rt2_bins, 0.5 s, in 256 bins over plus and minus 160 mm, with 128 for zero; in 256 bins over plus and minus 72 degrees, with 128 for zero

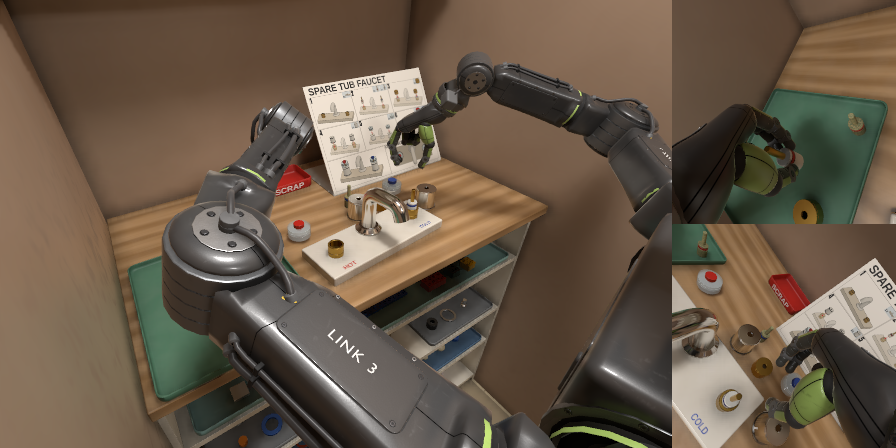R 546 -289 153, -1 0 -100, 95 30 -1, 40, tips 15 19 124, 24 74 125, 6 75 125, -10 41 66, -22 39 59. L 627 109 122, -1 0 -100, -76 -65 1, 16, tips 15 -32 124, 24 -62 125, 6 -64 125, -10 -42 57, -21 -41 52. Base. Camera 111 354 505, 60 -56 -57, -69 -72 -1

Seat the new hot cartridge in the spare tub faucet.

0 128 128 128 128 128 128 148 128 128 128 128 128 128 128 128 128 128 128 128 128 128 128 84 53 134 128 128 128 253 128 128 128 128 128 128 128 129 127 128 128 128 128 128 128 128 128 128
